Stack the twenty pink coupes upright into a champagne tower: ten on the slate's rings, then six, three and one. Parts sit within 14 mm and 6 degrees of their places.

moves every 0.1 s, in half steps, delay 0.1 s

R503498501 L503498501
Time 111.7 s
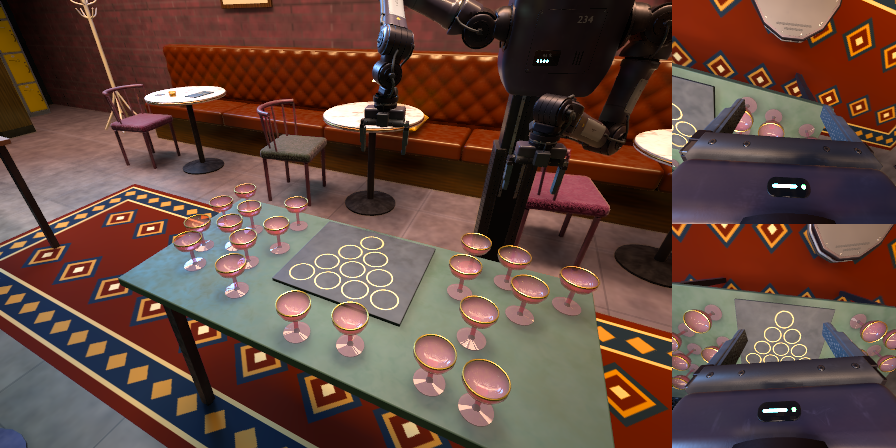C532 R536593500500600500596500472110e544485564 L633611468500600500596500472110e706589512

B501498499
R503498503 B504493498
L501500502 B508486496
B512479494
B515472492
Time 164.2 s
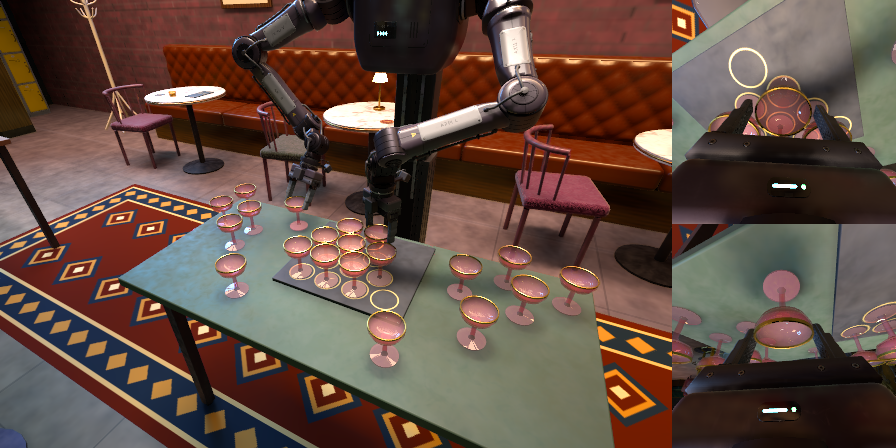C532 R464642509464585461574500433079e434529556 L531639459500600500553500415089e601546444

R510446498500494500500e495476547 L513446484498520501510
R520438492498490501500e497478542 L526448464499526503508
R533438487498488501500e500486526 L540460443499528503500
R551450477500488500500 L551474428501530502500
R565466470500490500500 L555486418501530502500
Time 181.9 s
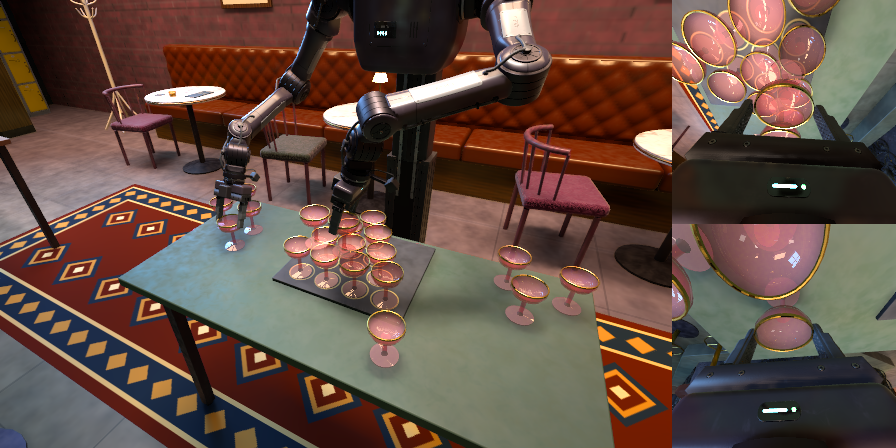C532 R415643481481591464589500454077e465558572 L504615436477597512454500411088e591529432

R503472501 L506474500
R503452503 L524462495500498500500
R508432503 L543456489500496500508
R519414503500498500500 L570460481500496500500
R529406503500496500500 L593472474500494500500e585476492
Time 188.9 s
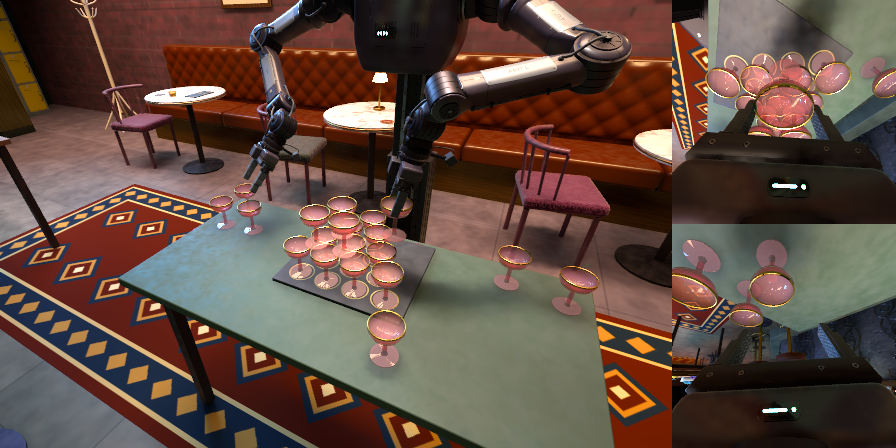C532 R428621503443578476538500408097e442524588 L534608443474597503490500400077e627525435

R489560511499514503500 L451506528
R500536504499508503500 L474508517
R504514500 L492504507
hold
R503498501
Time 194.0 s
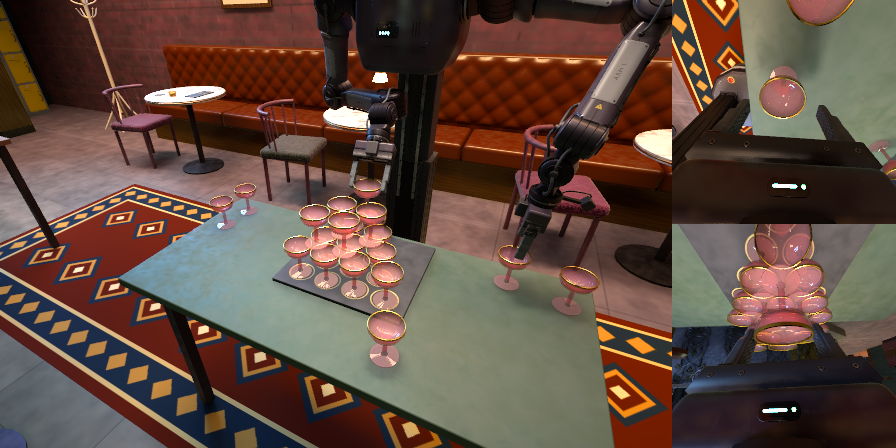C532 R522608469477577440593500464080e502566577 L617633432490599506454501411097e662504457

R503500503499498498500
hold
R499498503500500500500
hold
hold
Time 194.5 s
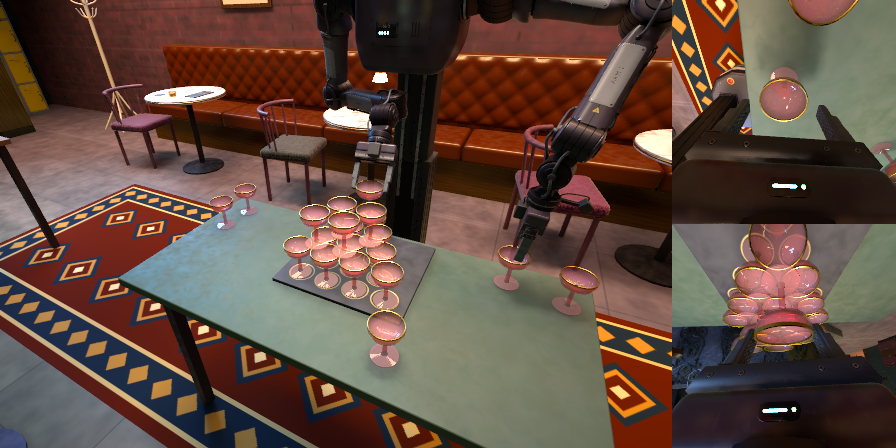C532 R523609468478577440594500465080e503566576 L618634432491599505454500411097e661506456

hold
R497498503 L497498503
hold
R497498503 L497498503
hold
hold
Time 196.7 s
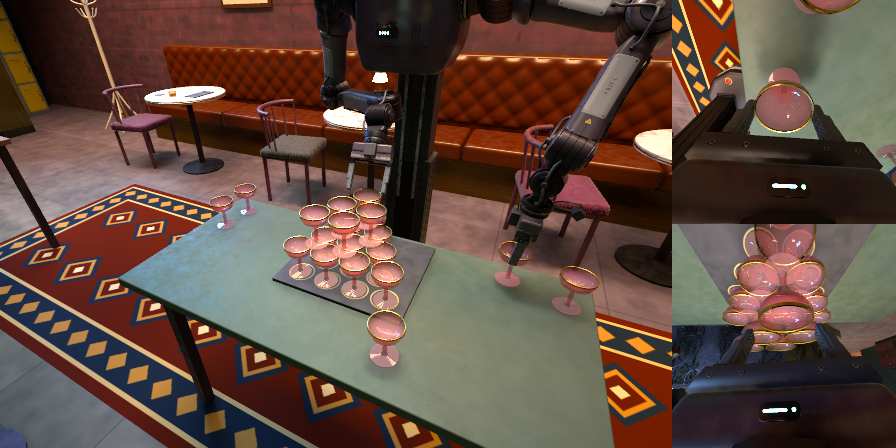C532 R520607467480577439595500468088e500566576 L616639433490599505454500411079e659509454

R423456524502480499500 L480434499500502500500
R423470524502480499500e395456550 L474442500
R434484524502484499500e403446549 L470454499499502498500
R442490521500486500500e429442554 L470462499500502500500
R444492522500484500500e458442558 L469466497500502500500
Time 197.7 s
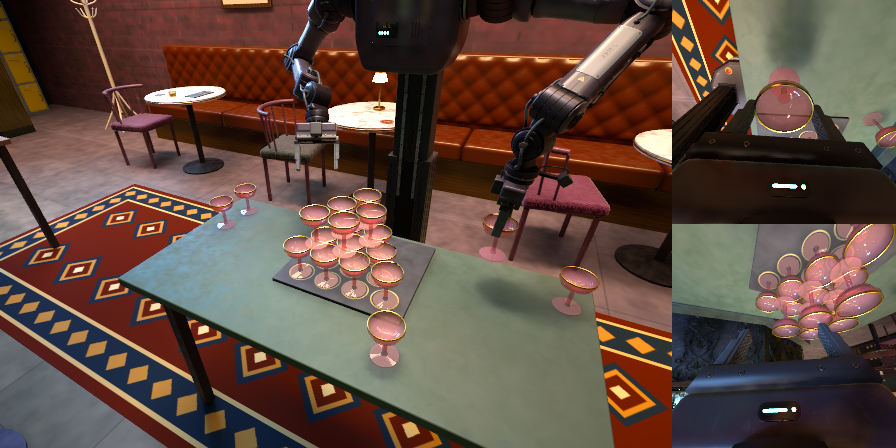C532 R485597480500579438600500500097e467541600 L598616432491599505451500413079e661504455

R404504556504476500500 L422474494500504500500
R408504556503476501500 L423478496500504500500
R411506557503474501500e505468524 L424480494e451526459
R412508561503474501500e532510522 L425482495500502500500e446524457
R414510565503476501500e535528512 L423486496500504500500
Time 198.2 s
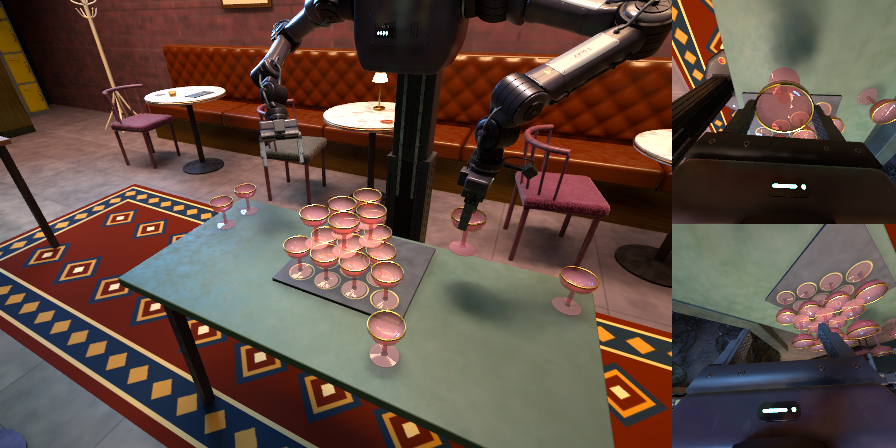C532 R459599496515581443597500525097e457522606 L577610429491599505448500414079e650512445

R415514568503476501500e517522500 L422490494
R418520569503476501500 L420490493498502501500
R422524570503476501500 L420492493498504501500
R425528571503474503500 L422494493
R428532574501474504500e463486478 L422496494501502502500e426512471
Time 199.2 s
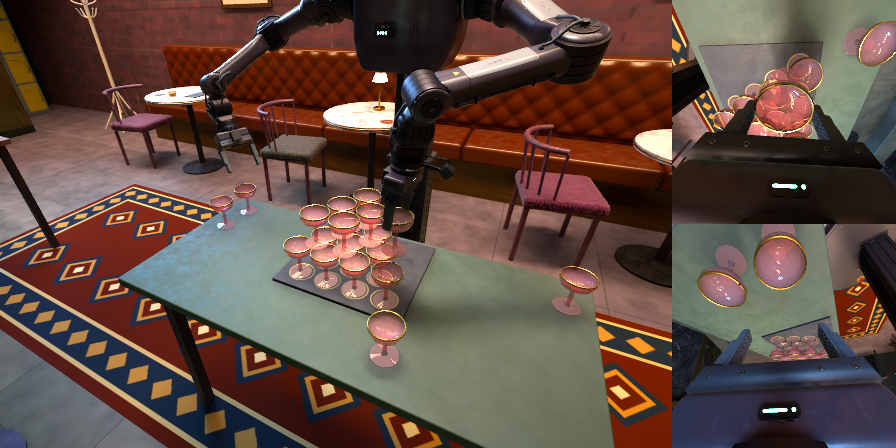C532 R419619533536584459576500565097e447518599 L534608426491599505443500418079e612519429

R478564532503486503500 L460502497500502500500
R491554521503490503500 L471504498
R500540511501492502500 L483506500
R506524504 L494504500
hold
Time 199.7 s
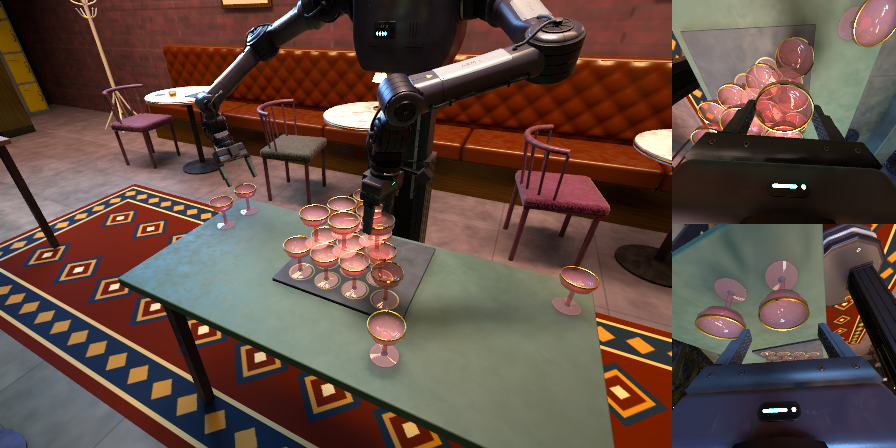C532 R414633539539584463568500573097e441524586 L524609425492600506443500418079e601519427

hold
hold
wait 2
L504500500
R507496501 L506500500
hold
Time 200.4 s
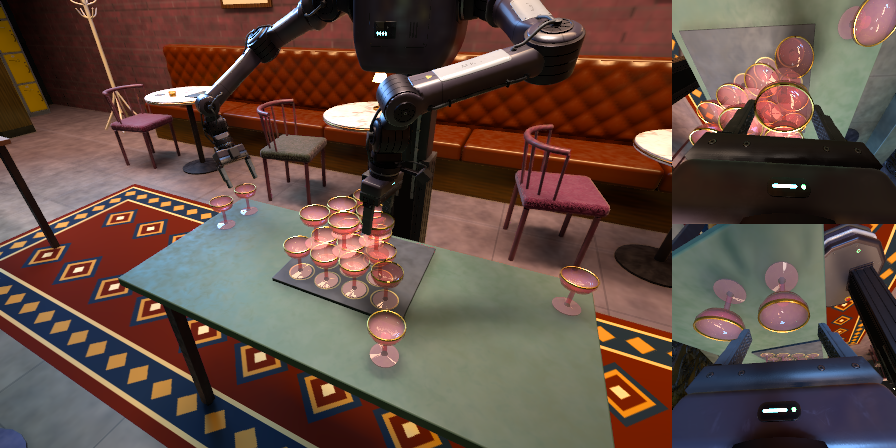C532 R415634539539584464568500573097e441525585 L524609425492599505443500418079e601519427

hold
hold
R509514496 L500510504
R514528492 L497522510
R513534490501500502500 L497524510
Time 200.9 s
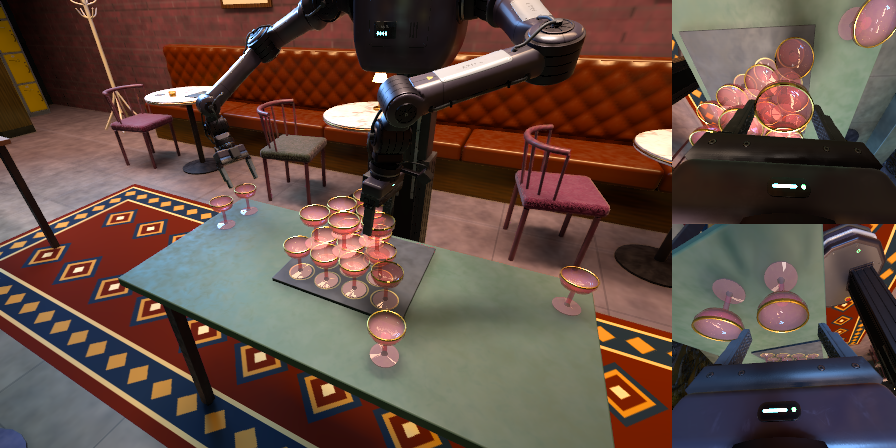C532 R415635539539584464568500573097e441526585 L524610425492599505443500418079e600520428

R509532494501500502475 L500518504
R506522500 L501512504
R504508500 L501506504501500502510
R505502502 L503500501501500502508
hold
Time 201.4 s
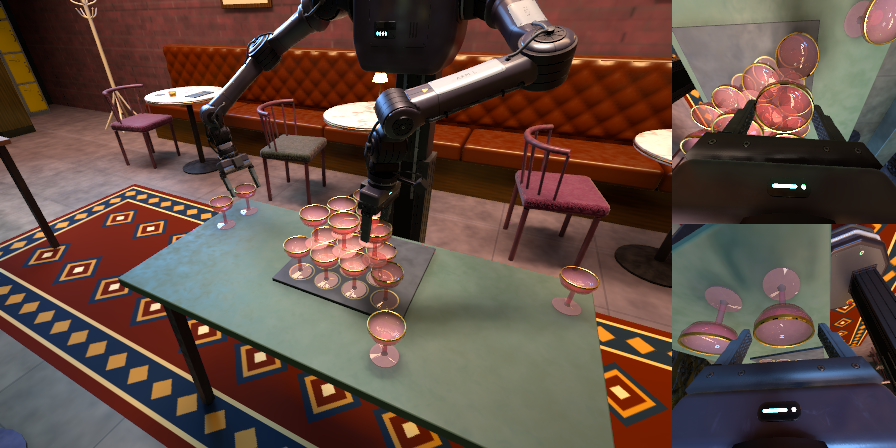C532 R417643537539585464568500573091e442532580 L523615426491599506443500418079e599522429

hold
hold
R503498501500500500492
R503496501 L503498501
R503486501 L503490501
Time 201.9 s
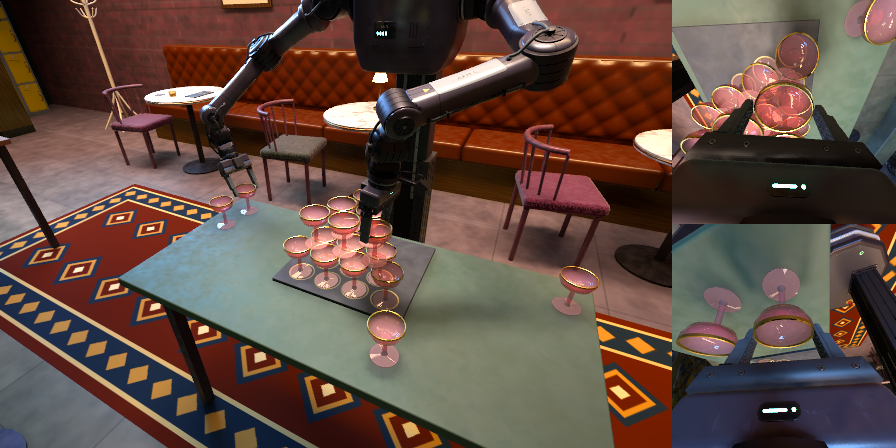C532 R417643537539585464568500574078e442532580 L523615426491599506443500418087e599522429

R503470501 L505480502
R504444499 L515466500
R504422494 L527460498501500502509
R506406483 L550462495503498503500
R509398468e495440530 L572470493504498505500
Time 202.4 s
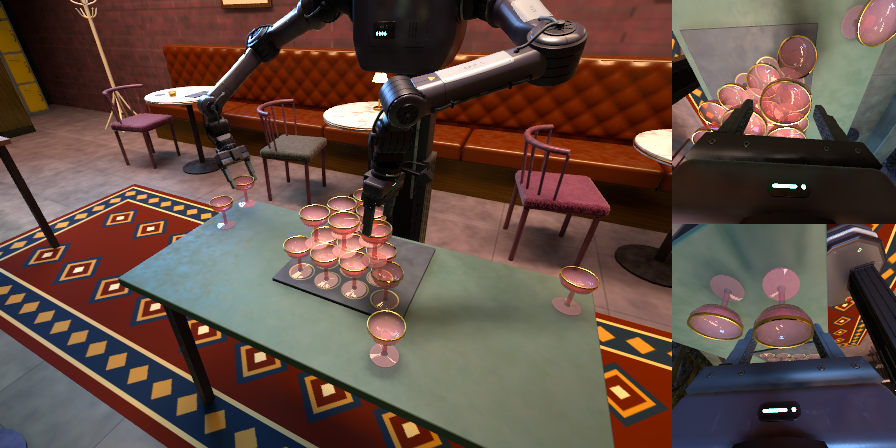C532 R416632537539585464568500573078e441523587 L526609426491599506443499418087e603519428

R511400452e497456519 L586478489504498505500
R511408442e493470505 L594486488504498505500
R513416430 L594490488504498505500
R515424423 L593494491504498505500
R519434417 L595496490502498506500
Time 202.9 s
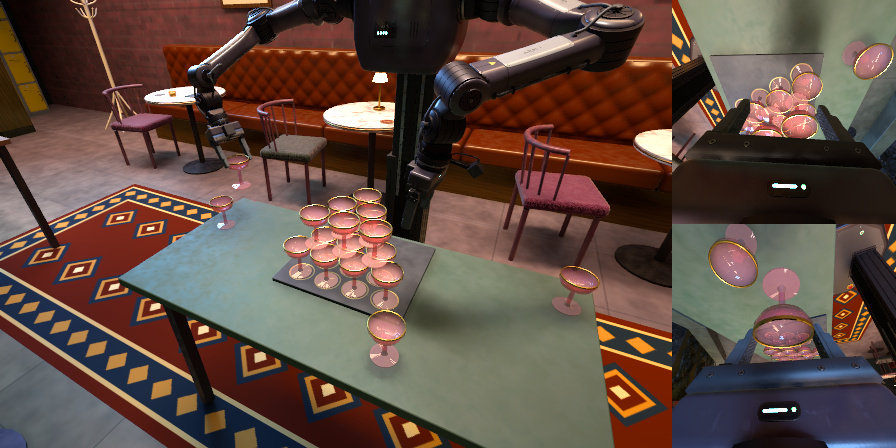C532 R419607523539585464568500574078e440512592 L549603423486599509445500417096e628514431

R522442416 L594496488502496506500
R526454425 L584498490504496505500
R526464436e484504470 L572500493504498505500
R527468438 L568500492
R537466425 L579502492501498504500
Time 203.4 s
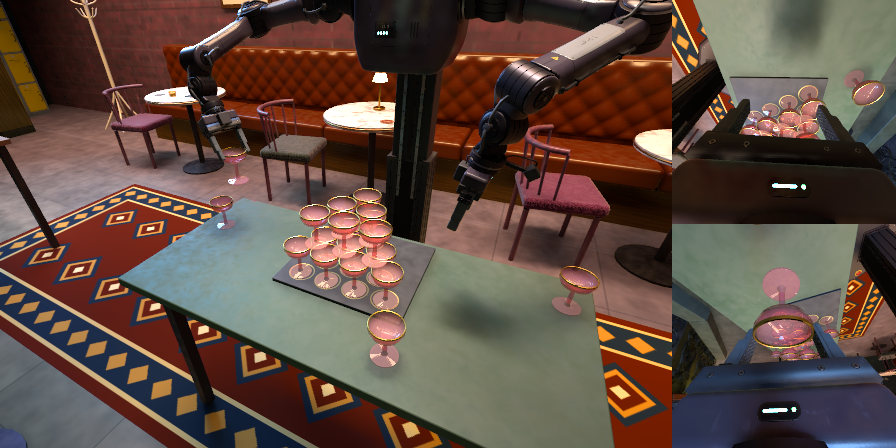C532 R425593499539585464568500573078e435510584 L574603419481597512447500415096e650507443

R546466415e491546452 L591502490502498506500
R558468412e489534444 L597504489504498505500
R563470415e488524442 L597508489504498505500
R569476419e488516442 L595510490504496505500
R573480424e493524438 L592512489502496506500
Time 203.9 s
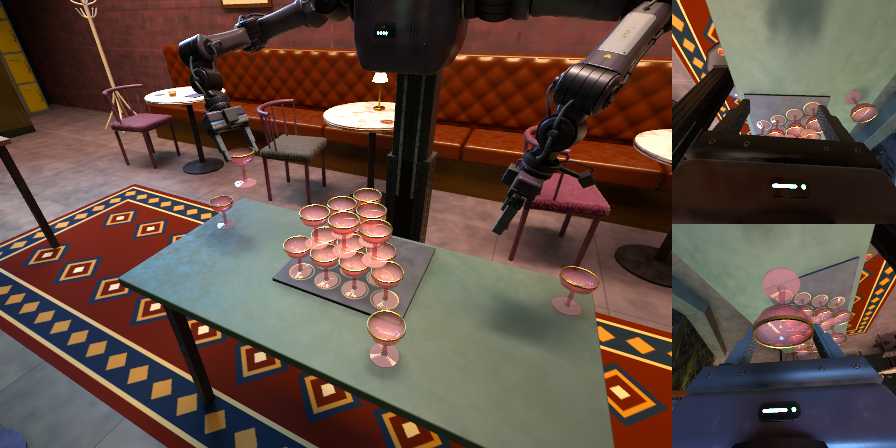C532 R437586478539585465568500574078e433518573 L596604417477596514448500415096e659502453

R580484429e498528441 L592516489502498506500
R584488436e500524440 L593518491502498506500
R587490442e504528440 L591524492504496505500
R591490448 L587528491504496505500
R596494455 L582536491502498506500
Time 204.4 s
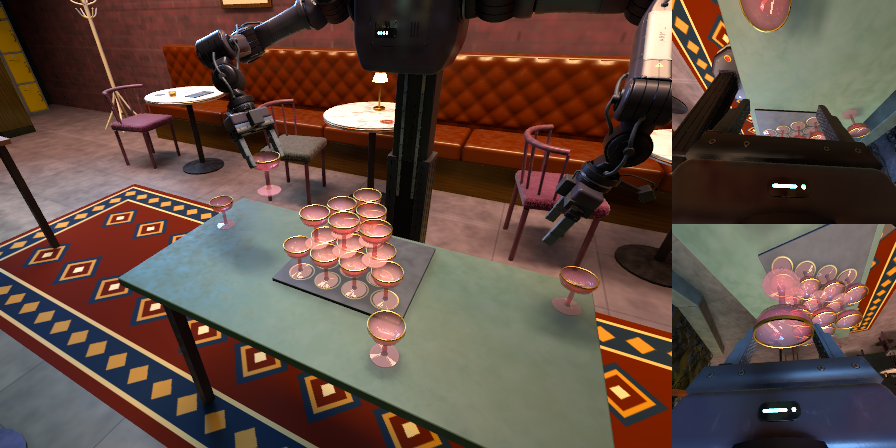C532 R459583459539585464568500574078e432524557 L621609413471594516451500413096e664498458

R597496461 L579546492502498506500
R599498467 L571558493502498506500
R598500471e515514440 L559564496501498504500
R592502478e513508445 L538564498501498504500
R578504486 L522560500501498502500
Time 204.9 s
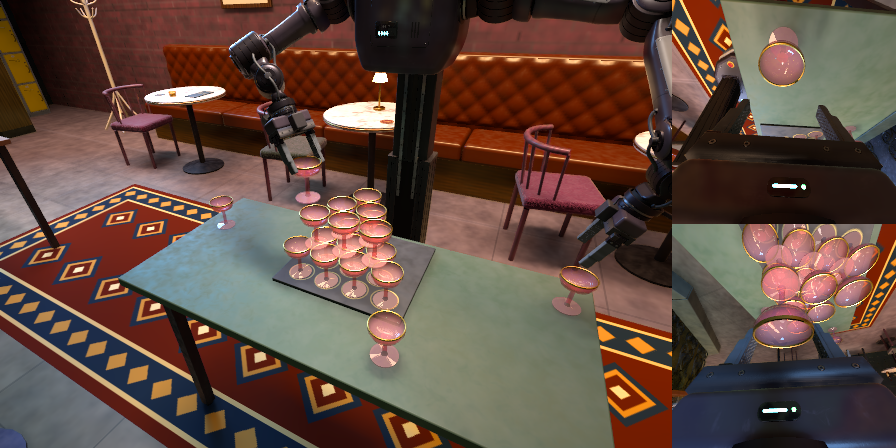C532 R487583448539585464568500574078e437532542 L642623411465592519453500412096e660505454

R555506493 L510544503500498500500
R530504499 L503524503
R512502502 L499508503
hold
hold
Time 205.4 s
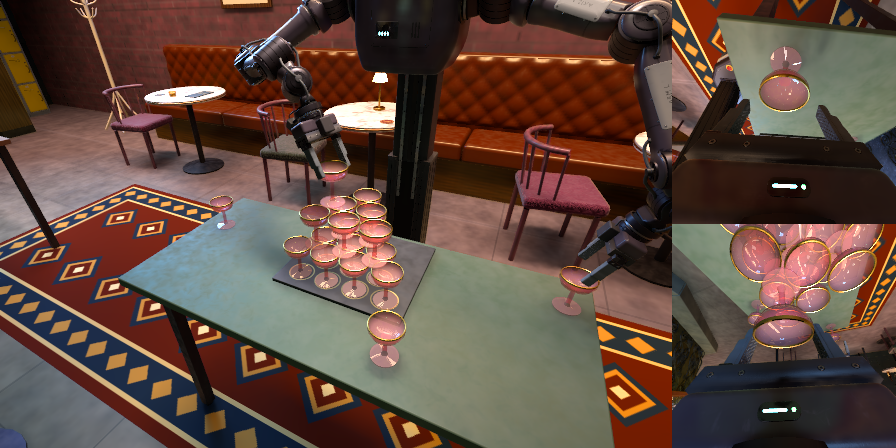C532 R500584445539585464568500573078e440535535 L645634410464591519454500411096e655514450

hold
R499498503
hold
R496498506
R494500507 L498496505
hold
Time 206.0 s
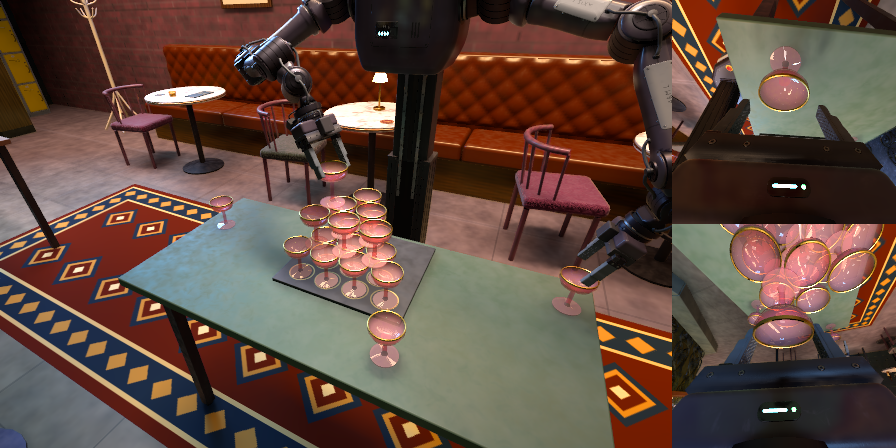C532 R500584445539585464568500573078e440535535 L645634410464591519454500411096e655514450

L497498503
hold
hold
R500510500 L498514505
R502520499 L496528506
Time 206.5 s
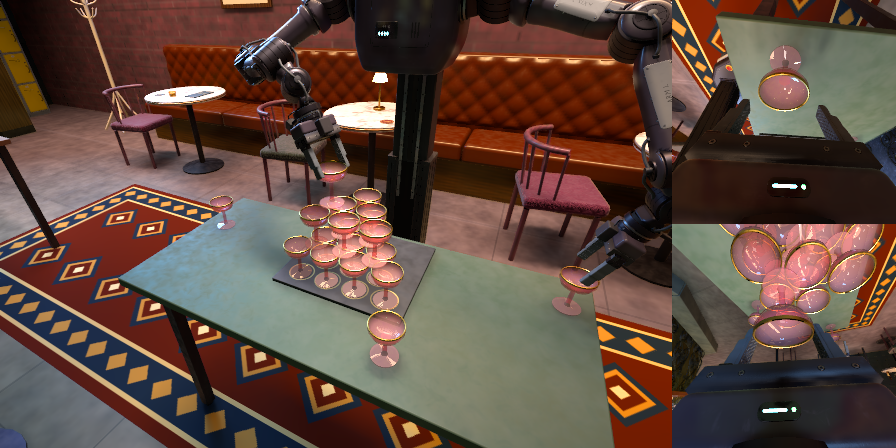C532 R500585445539585464568500573078e440535535 L645634410464591519454500411096e655513450

R503524501 L495536504
R501520502 L497532503500500500475
R499512503 L498522505
R499504503500500500510 L499510503
hold
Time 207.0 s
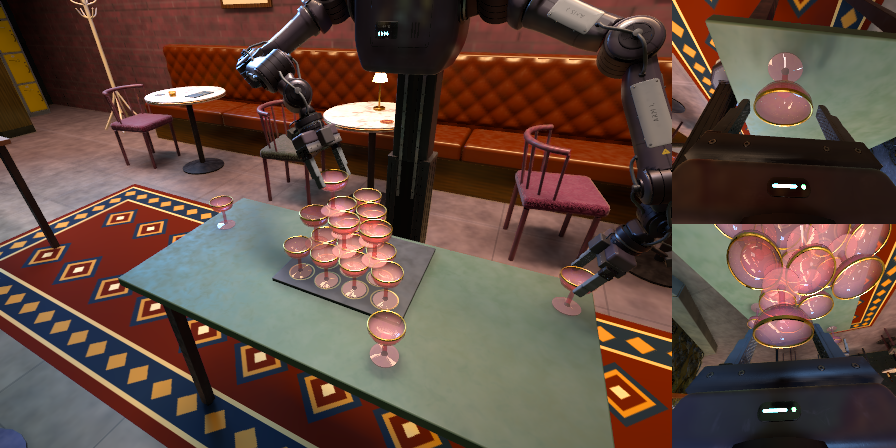C532 R500590444539585464568500574078e441537536 L644643411464591519454500411096e650520448

hold
hold
hold
hold
L499496503500500500490
R499488503 L499486503
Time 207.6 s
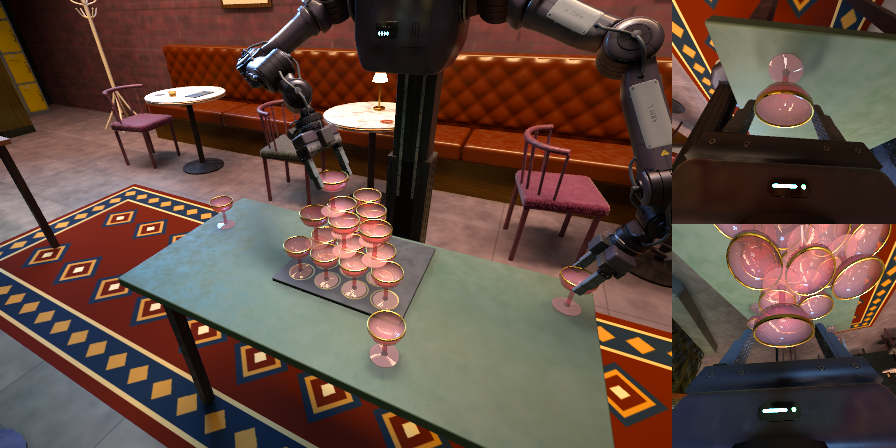C532 R500590444539585464568500573088e441537536 L644643411464591519454500411079e650521448

R498476505 L497470503
R487462512 L497444503498498501500e529450508
R474454521500500500509 L493420505
R453458538501500502500 L483404511500496500500
R432468551e464450549 L470398516501494502500
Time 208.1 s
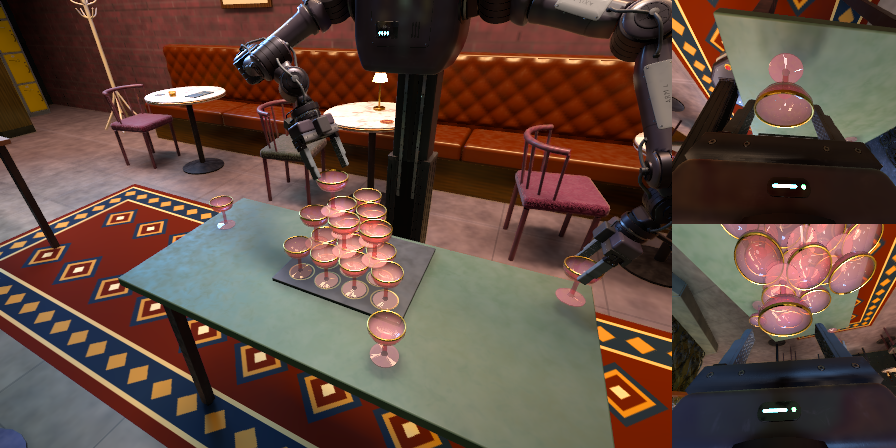C532 R498583446539585464568500573088e439534537 L643632411464592518454500411079e656510451

R420480560503500501500e462442562 L458400519501492502500
R417488561 L446408522500492500500
R415496562501500502500 L433416527500492500500
R415500562501498502500 L426424530501492502500
R415502562503498501500 L420436532501494502500
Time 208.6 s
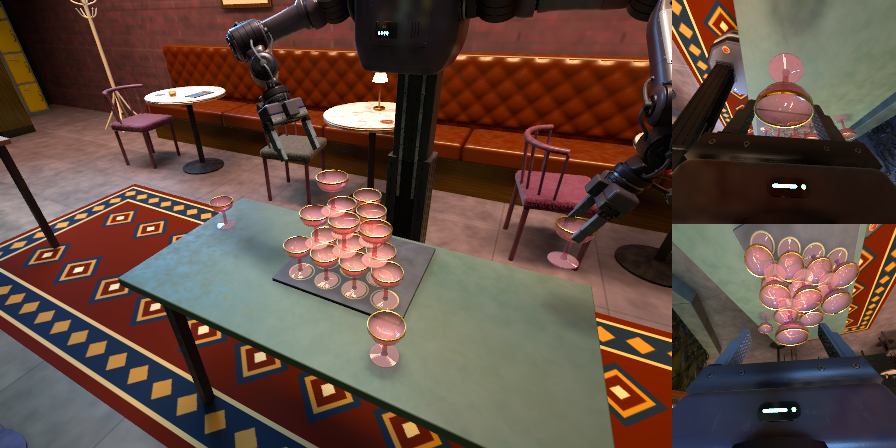C532 R477578461537586465568500573097e431521556 L631607416463592515461500408079e667494464

R414504560503500503500 L414444532501494502500
R415508562 L408450534501492502500
R415510562501500502500 L405456538501492502500
R415512562503500501500 L403462539500492500500
R417516561503500501500 L403468539500492500500
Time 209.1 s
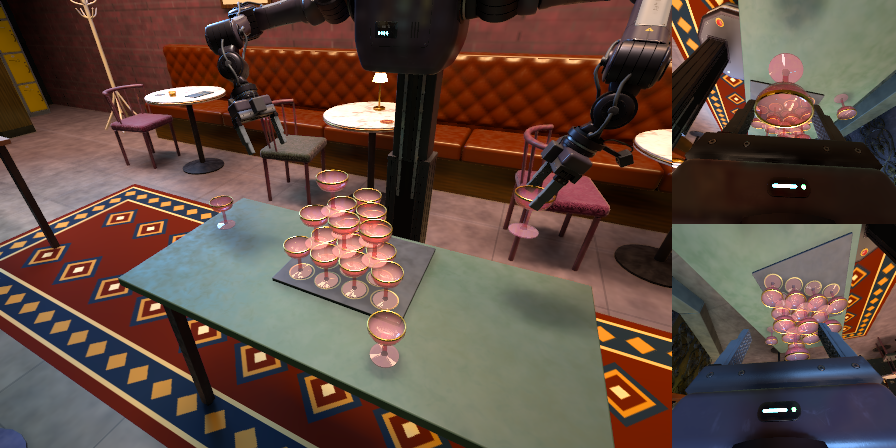C532 R453580477536587467567500574097e430507574 L607592424461591513468500405079e670490470

R419520560501500504500 L401472537501492502500
R419526560 L401476537501492502500
R420530560503502501500 L402480539500494500500
R422534559503502503500 L402484539500494500500
R423540556 L402486539501492502500
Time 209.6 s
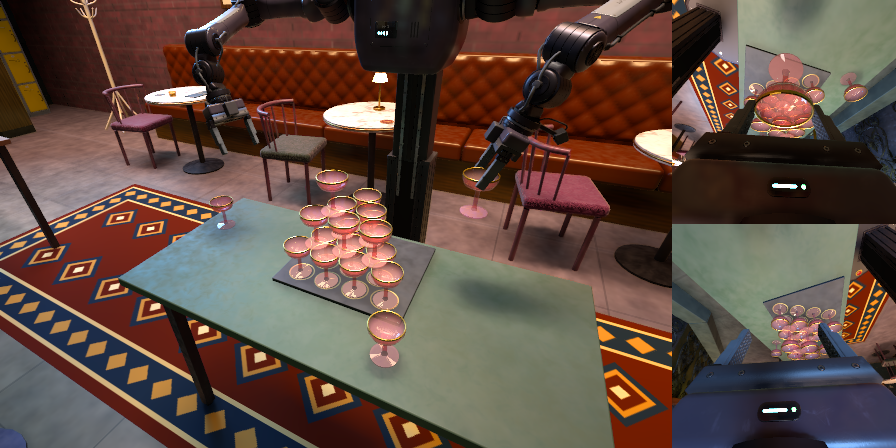C532 R430586494534589469568500574097e432499581 L579585435461592510475500403079e666494463

R426548553501500504500 L402488539501492502500
R434558550 L402490539501492502500e440538429
R439566548503500503500 L402494539500492500500e427536424
R445572541 L403494537498492501500
R452580536 L402496539501492502500
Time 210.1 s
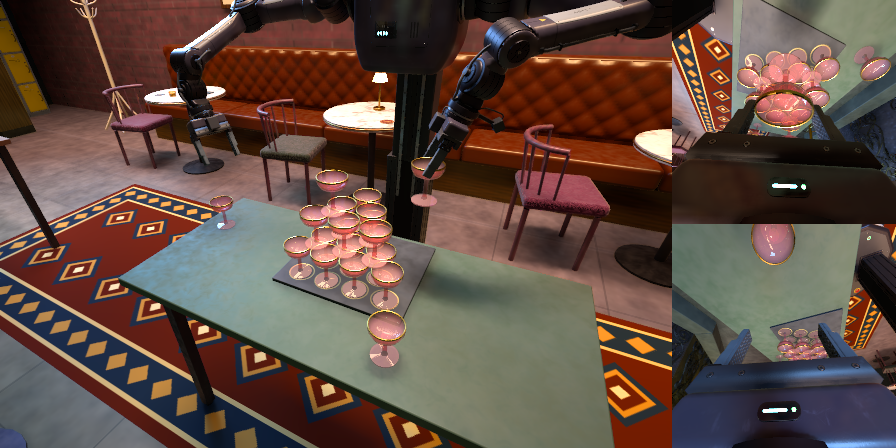C532 R408603509532590471568500574097e432507577 L549583446460591507483500401079e647507441

R464588529501500504500 L402498539501492502500
R472592522 L405498538500494500500
R483588516501500504500 L411500536500494500500e387526459
R491576510503500503500 L422502531
R498554505 L447504523501496502500
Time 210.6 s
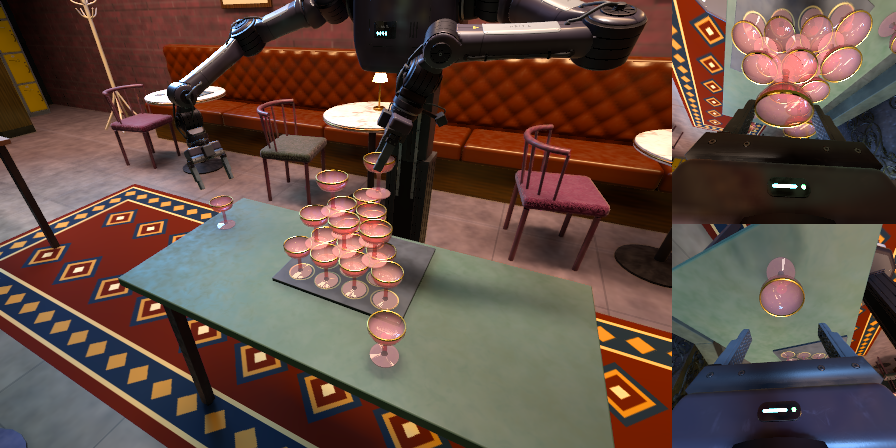C532 R400625515531591471567500574097e432520567 L524583455460591504489500401079e623515430

R503530501 L473506513
R505510502 L492504507
hold
hold
R503498501
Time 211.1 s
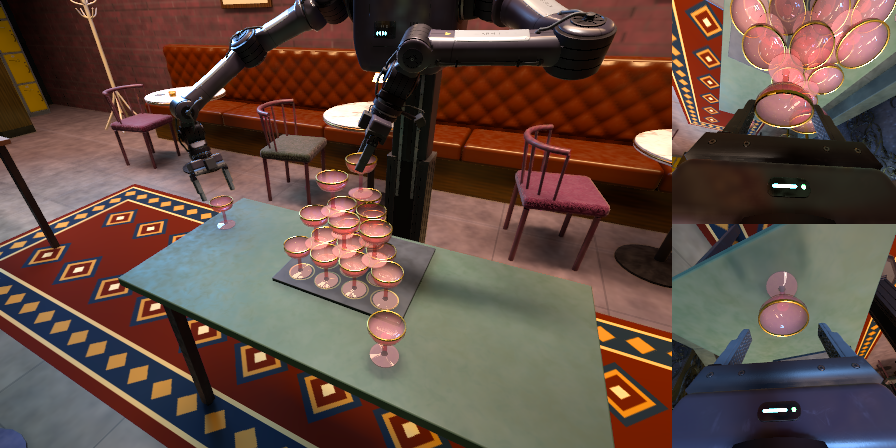C532 R399634515531591473567500574097e433526561 L516584458459591504491500400079e613517428

hold
hold
hold
R507496501
R509496501 L507498501
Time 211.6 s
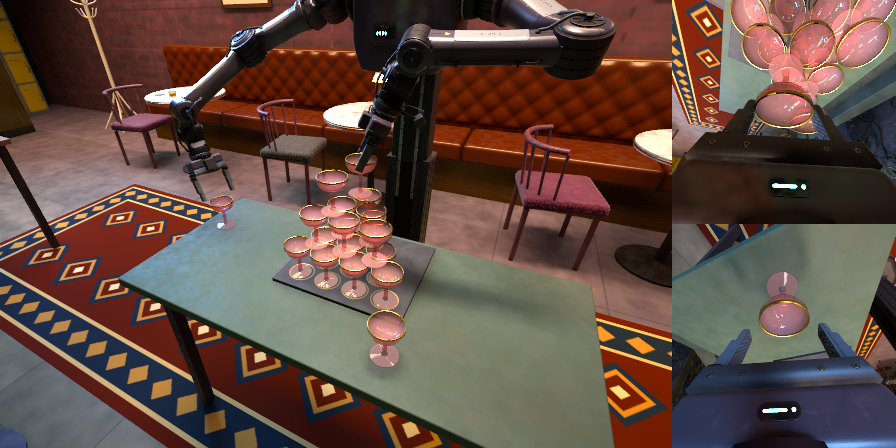C532 R399634515530591473568500574097e433526561 L515584458459591504491500400079e613517428

hold
R504496500 L504498500
R504496500
hold
R504500500
